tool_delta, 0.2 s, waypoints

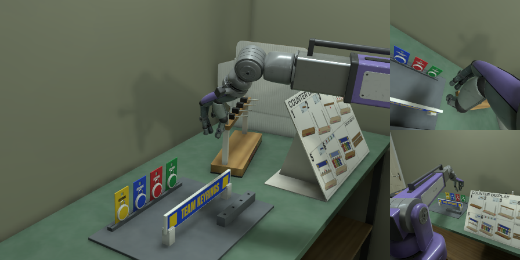R 57 490 1253, 3 100 2, -67 1 74, 20, tips 15 30 122, 24 65 123, 6 65 123, -8 32 78, -18 33 70. Base. Camera 697, 1 36 93, 100 -2 0

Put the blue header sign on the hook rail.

R546473517500503486501t500500500i500500500m500500500r499499500l500500500 B500500500
